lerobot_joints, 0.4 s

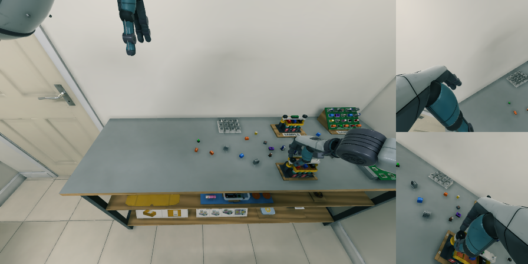R joints 58 91 -59 126 48 -45 53, 553 -444 114, 0 1 -100, 100 1 0, 12, tips 23 36 154, 23 82 155, 9 55 87. L joints 110 42 -50 113 69 -111 57, 655 159 553, 0 0 -100, -100 0 0, 119, tips 21 14 152, 30 -130 154, 6 -130 154. Torso joints 498. Base. Camera 186 -2 649, 72 -1 -70, -2 -100 0
{"right_j1.pos": 57.9, "right_j2.pos": 90.8, "right_j3.pos": -58.6, "right_j4.pos": 125.5, "right_j5.pos": 47.8, "right_j6.pos": -45.1, "right_j7.pos": 52.7, "right_grip.pos": 10, "right_thumb_x.pos": 22.9, "right_thumb_y.pos": 36.0, "right_thumb_z.pos": 153.7, "right_index_x.pos": 22.7, "right_index_y.pos": 82.2, "right_index_z.pos": 155.4, "right_middle_x.pos": 8.9, "right_middle_y.pos": 55.2, "right_middle_z.pos": 87.5, "left_j1.pos": 110.3, "left_j2.pos": 42.2, "left_j3.pos": -50.2, "left_j4.pos": 113.1, "left_j5.pos": 68.9, "left_j6.pos": -111.1, "left_j7.pos": 57.3, "left_grip.pos": 100, "left_thumb_x.pos": 21.5, "left_thumb_y.pos": 13.6, "left_thumb_z.pos": 151.9, "left_index_x.pos": 29.9, "left_index_y.pos": -129.6, "left_index_z.pos": 153.6, "left_middle_x.pos": 5.8, "left_middle_y.pos": -130.1, "left_middle_z.pos": 154.5, "t1.pos": 497.6, "forward.pos": 0.0, "left.pos": 0.0, "turn_left.pos": 0.0}

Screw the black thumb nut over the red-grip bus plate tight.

{"right_j1.pos": 57.9, "right_j2.pos": 90.7, "right_j3.pos": -58.6, "right_j4.pos": 125.5, "right_j5.pos": 47.8, "right_j6.pos": -45.2, "right_j7.pos": 52.7, "right_grip.pos": 4, "right_thumb_x.pos": 2.6, "right_thumb_y.pos": 42.8, "right_thumb_z.pos": 152.7, "right_index_x.pos": 41.8, "right_index_y.pos": 75.7, "right_index_z.pos": 154.5, "right_middle_x.pos": 8.9, "right_middle_y.pos": 55.2, "right_middle_z.pos": 87.5, "left_j1.pos": 110.3, "left_j2.pos": 42.2, "left_j3.pos": -50.2, "left_j4.pos": 113.1, "left_j5.pos": 68.9, "left_j6.pos": -111.1, "left_j7.pos": 57.3, "left_grip.pos": 100, "left_thumb_x.pos": 21.5, "left_thumb_y.pos": 13.6, "left_thumb_z.pos": 151.9, "left_index_x.pos": 29.9, "left_index_y.pos": -129.6, "left_index_z.pos": 153.6, "left_middle_x.pos": 5.8, "left_middle_y.pos": -130.1, "left_middle_z.pos": 154.5, "t1.pos": 497.6, "forward.pos": 0.0, "left.pos": 0.0, "turn_left.pos": 0.0}
